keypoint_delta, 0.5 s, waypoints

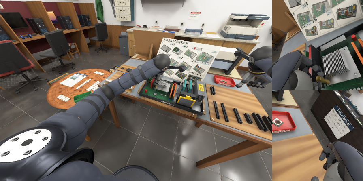R 613 340 394, -1 100 0, 99 1 14, 25, tips 17 19 106, 16 75 108, 6 44 74, -10 40 66, -21 39 60. L 138 370 479, -3 100 3, -18 3 -98, 0, tips 8 -36 125, 23 -56 126, 7 -45 70, -10 -42 62, -21 -40 56. Base. Camera 1262, 0 68 73, 100 0 0

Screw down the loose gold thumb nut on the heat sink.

R500500501495500498504500500t500500500i500501500m500500500r500500499l500500500 L499501501499500493502500506t500506500i500494500m500500499l500500500 B500500500
